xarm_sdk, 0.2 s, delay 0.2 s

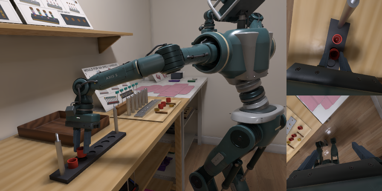R 361 -208 343, 0 0 -100, 0 -100 0, 110. L 130 802 51, -14 22 -97, 87 49 -1, 30. Base. Camera -528 1016 377, 78 -58 -23, -60 -80 -5
right.set_servo_cartesian([360.9, -208.0, 343.1, -179.9, -0.1, 0.0])
right.set_gripper_position(850)
left.set_servo_cartesian([130.0, 801.5, 51.2, -179.3, -15.1, 119.2])
left.set_gripper_position(229)
base.move(0.0, 0.0, 0.0)

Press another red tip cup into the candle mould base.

right.set_servo_cartesian([361.1, -207.8, 343.0, -180.0, 0.0, 0.0])
left.set_servo_cartesian([130.5, 801.2, 35.4, -179.4, -15.1, 119.3])
left.set_gripper_position(146)
base.move(0.0, -0.1, 0.0)
